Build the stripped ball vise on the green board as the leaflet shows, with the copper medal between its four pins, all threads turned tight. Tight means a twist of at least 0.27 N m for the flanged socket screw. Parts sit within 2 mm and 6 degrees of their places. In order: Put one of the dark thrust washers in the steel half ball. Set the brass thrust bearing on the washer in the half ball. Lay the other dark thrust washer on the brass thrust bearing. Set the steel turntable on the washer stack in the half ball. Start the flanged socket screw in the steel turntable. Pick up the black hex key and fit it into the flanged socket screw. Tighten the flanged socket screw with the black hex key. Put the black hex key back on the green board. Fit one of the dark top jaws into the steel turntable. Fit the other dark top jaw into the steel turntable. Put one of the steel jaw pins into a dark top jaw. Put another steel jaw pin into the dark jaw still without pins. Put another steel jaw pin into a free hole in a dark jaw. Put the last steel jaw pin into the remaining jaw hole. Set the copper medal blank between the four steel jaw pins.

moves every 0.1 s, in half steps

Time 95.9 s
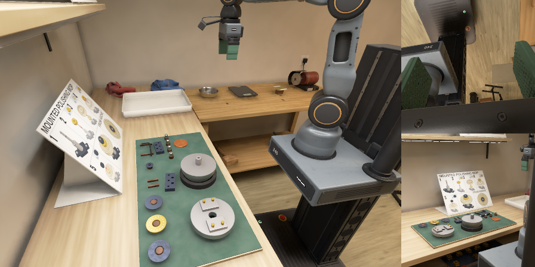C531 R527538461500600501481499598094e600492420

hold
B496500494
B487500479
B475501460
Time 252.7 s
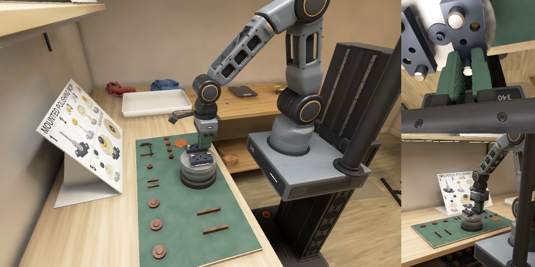C531 R505598397500600499475501597012e567494414

hold
R500500500502500500510
hold
hold
hold
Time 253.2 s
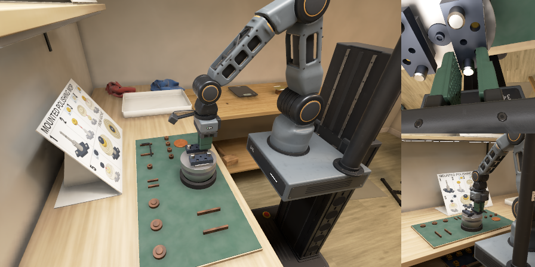C531 R505598397499600500475500597022e567494414

hold
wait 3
R500488500
R500476502500500500540
R494474511498500500540
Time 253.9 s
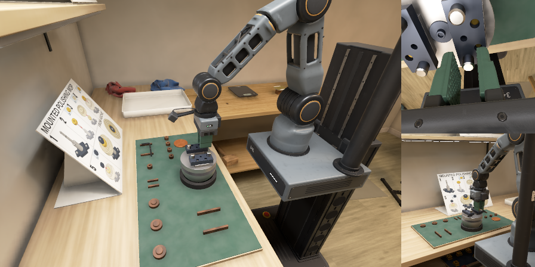C531 R505595397499600500475500597022e569493414

R486480524498500498540
R474490546500500498540
R466504565500500500540
R458524576500500500540
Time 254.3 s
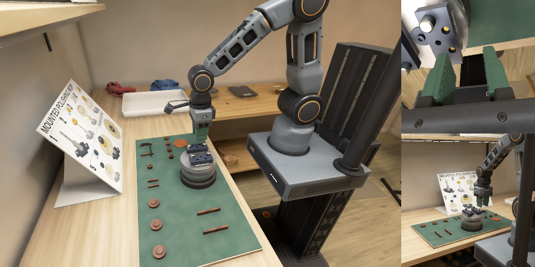C531 R500593406500600499475501597038e567494416

R458540580
R458552578
R460558578
R460560576
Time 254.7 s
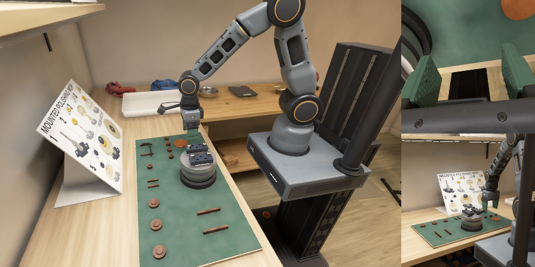C531 R491603423501600499475501597069e554498421

R459560574
R464556567
R472550556500502500500
R482538533
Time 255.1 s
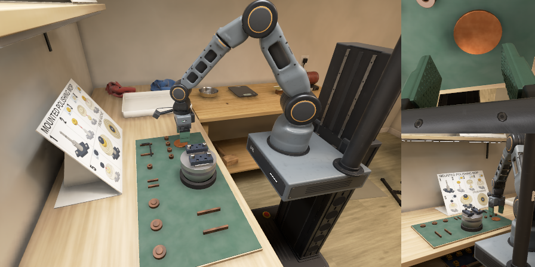C531 R484614436501600499475501597069e542506427

R491528515
R497514504
hold
R500500500
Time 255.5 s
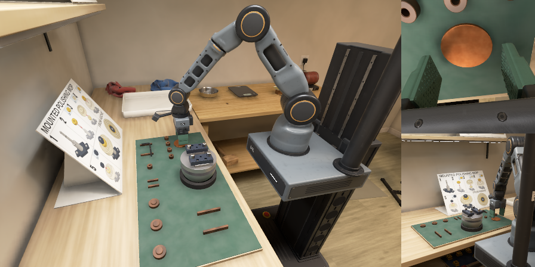C531 R482619439501600499476501597069e539508429

hold
hold
R498506500
R496514497502500502500
R494520497
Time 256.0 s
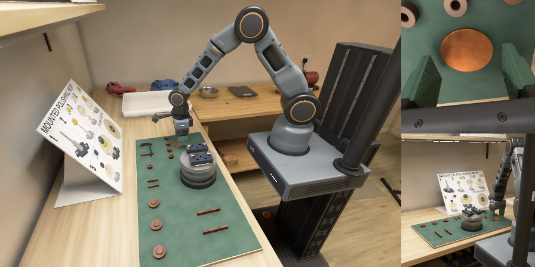C531 R482621439500600500476500597069e538509429

R494522497
R496520499
R500516500
hold
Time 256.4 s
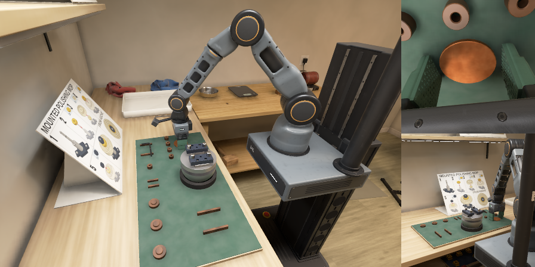C531 R481624438500600500476500597069e535511429

R500502500
hold
R500500500500500500483
hold
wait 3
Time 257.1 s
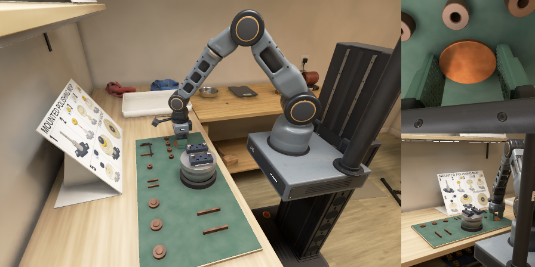C531 R481624438500600500476500597059e535511429

hold
hold
R500500500500500500492
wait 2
R500494500
R500486500
R498462500
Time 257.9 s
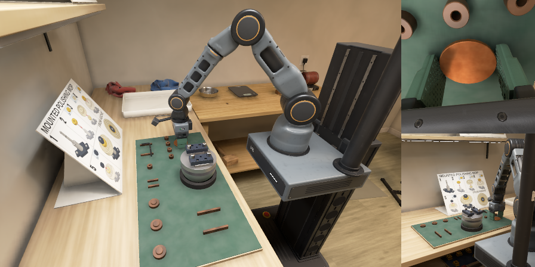C531 R481623438500600500476500597059e536510429

R498438498
R502414490
R507402481
R515404462
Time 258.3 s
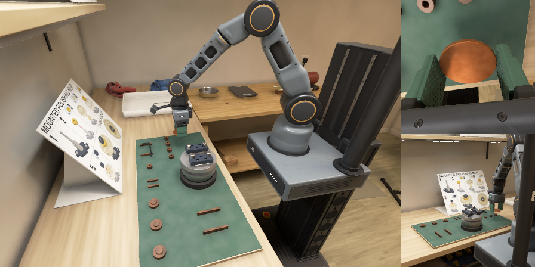C531 R482607436500600500476500597059e546503426

R522416441
R530440422
R536458409
R537478403
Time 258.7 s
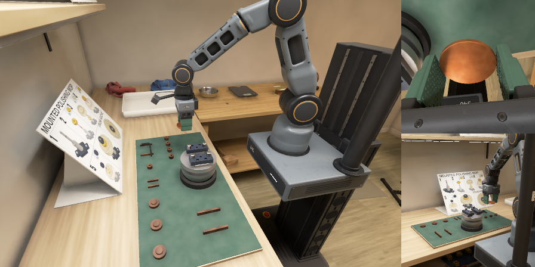C531 R488593421500600500476499597059e558496420

R538490399
R540496397
R540498399
R535498413
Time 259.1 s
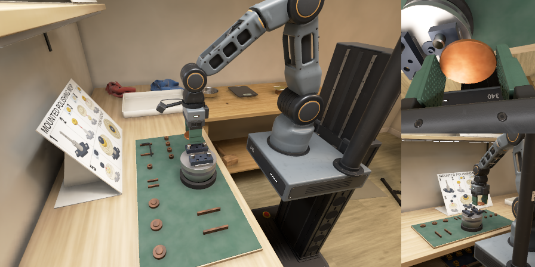C531 R496591402500600500476499597059e565494414

R526500431
R516510456
R508518479500498498500
R503512492
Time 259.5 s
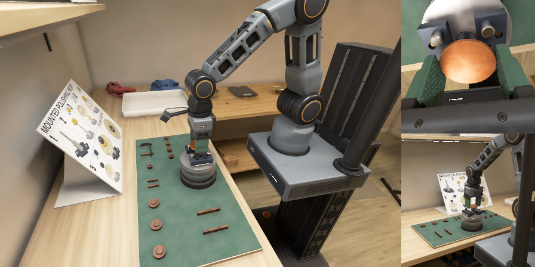C531 R501593389500600500476500597059e565494412

hold
R500500500
hold
hold
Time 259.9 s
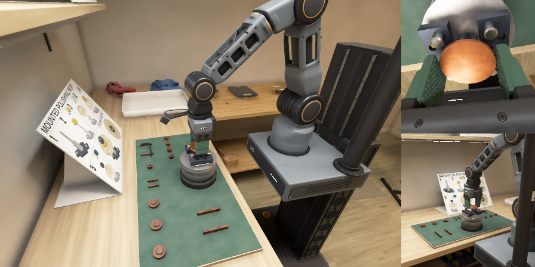C531 R501594389500600500475500597059e565495412

hold
hold
R500502500498502502500
R502506500
R502508500
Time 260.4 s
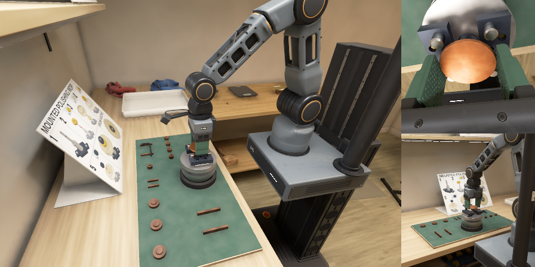C531 R501594389500600499476500597059e565494412

R500508500
R498508500
R500508500
R500508500
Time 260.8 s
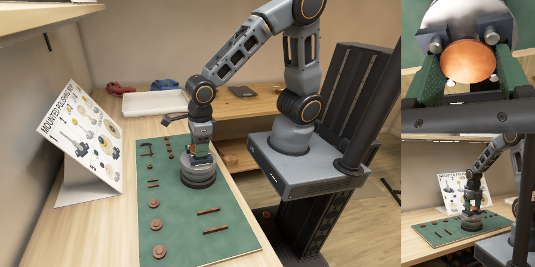C531 R501596389500600499476500597059e563495411

R500508500
R500508500
R500508500
hold
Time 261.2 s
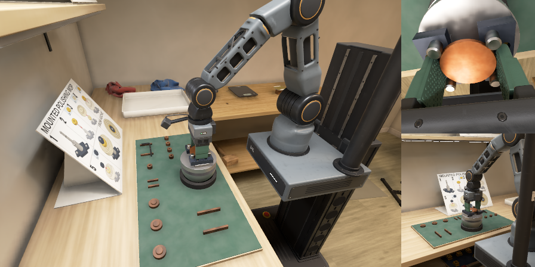C531 R501598389500600499476500597059e562495411

hold
hold
R500500500500500500510
R500500500500500500508
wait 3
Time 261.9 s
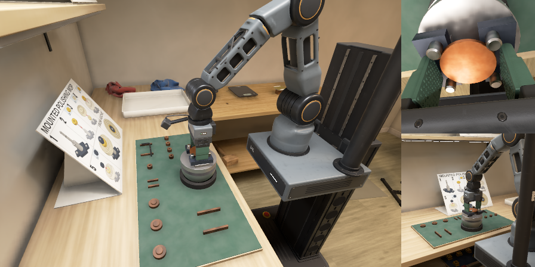C531 R501598389500600499476500597067e562495411

hold
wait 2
R500486500
R500470500
R504454501
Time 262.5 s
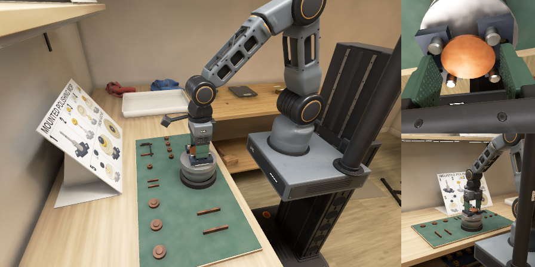C531 R501595389500600499476500597067e564495411

R511444504
R531440507
R551440513
R558450514
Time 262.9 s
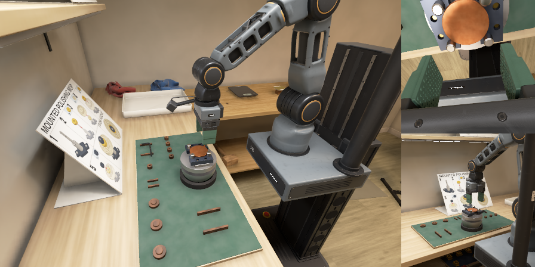C531 R507583390499600499476500597067e576492416

R555464513
R539478509
R523488506
R511494504
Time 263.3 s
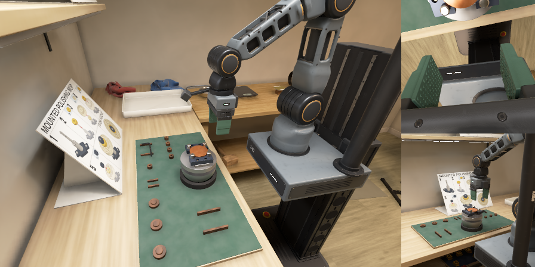C531 R516577392499600499476500597067e587491419

hold
R500500500
hold
hold
